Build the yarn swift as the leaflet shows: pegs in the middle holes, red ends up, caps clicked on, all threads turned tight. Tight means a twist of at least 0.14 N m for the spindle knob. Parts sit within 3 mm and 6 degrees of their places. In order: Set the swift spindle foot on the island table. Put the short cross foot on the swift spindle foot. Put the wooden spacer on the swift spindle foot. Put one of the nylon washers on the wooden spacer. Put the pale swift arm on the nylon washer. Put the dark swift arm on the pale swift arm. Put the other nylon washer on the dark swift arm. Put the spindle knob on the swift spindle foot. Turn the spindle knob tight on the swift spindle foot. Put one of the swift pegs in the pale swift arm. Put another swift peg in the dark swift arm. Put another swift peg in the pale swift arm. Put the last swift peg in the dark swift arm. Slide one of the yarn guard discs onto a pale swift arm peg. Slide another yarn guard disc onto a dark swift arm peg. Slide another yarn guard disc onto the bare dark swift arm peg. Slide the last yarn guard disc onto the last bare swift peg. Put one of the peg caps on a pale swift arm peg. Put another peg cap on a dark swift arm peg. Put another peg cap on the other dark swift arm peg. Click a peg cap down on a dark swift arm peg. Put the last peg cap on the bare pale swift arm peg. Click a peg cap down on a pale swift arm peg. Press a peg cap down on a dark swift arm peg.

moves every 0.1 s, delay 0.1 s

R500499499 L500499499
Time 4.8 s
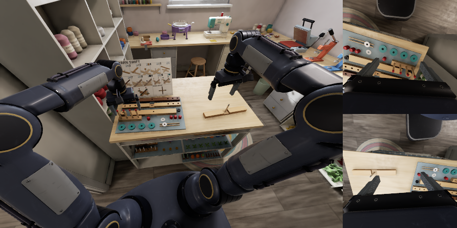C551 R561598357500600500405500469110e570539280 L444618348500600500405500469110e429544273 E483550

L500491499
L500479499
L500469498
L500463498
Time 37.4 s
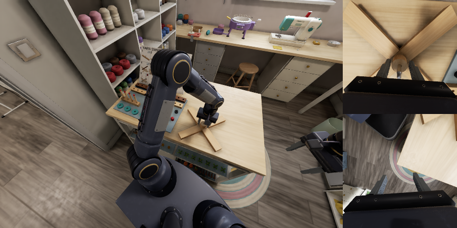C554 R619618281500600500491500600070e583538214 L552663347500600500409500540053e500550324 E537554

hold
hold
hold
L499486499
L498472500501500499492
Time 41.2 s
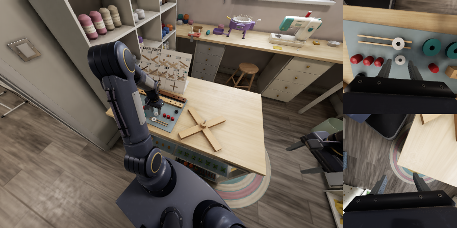C554 R619618281500600500491500600070e583538214 L473666372500600500408500538045e462547324 E537554

L500507499
L500502499
hold
L499499499500500500460
L499499499500500500460
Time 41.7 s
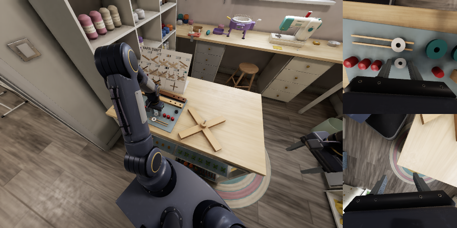C554 R619618281500600500491500600070e583538214 L473670372500600500408500538045e463548327 E537554

L500499499500500500460
L500499499500500500464
hold
hold
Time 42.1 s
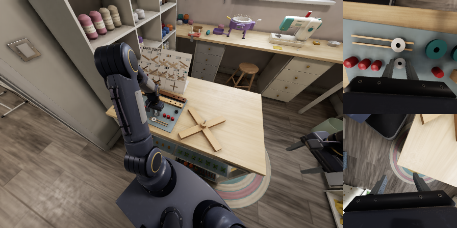C554 R619618281500600500491500600070e583538214 L473670372500600500408500538030e463548327 E537554

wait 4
L502487499
L508474497
L523468492
L537470486
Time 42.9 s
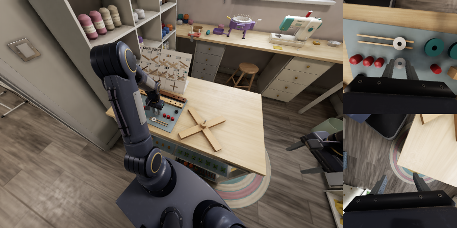C554 R619618281500600500491500600070e583538214 L475665371500600500408500538030e463546323 E537554

L545472483
L547475483
L547478483
L548481483
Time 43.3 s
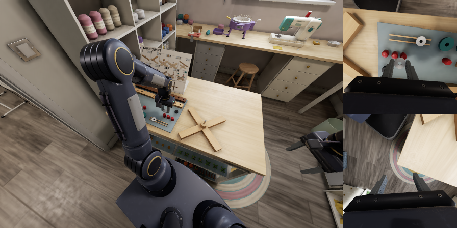C554 R619618281500600500491500600070e583538215 L493652365500600500408500538030e464541315 E537554

L550482483
L549482483
L549482482
L549483482
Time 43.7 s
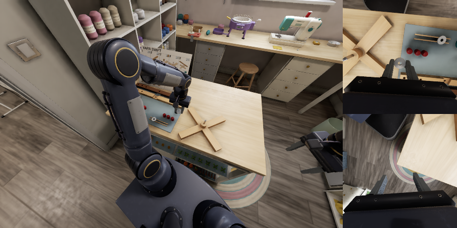C554 R619618281500600500491500600070e583538214 L515644359500600500408500538030e469540314 E537554

L550486482
L549489483
L546492483
L542494485
